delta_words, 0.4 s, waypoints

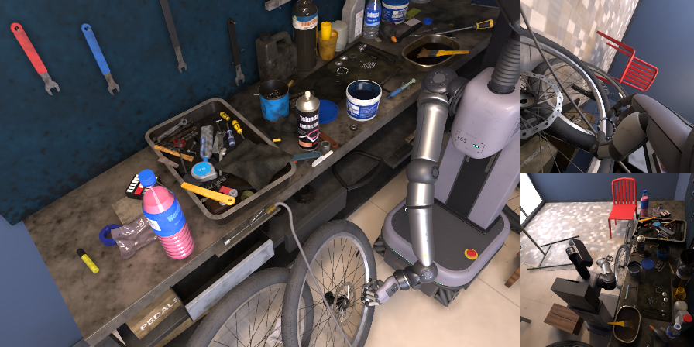R 208 1217 554, -75 49 44, -50 0 -86, 17, tips 13 18 91, 14 58 92, 5 38 52, -9 37 47. Camera 1683, -7 74 66, 100 10 0

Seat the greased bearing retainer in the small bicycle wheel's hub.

R down 104 close 15t501503498i501493497m500500501r500500500
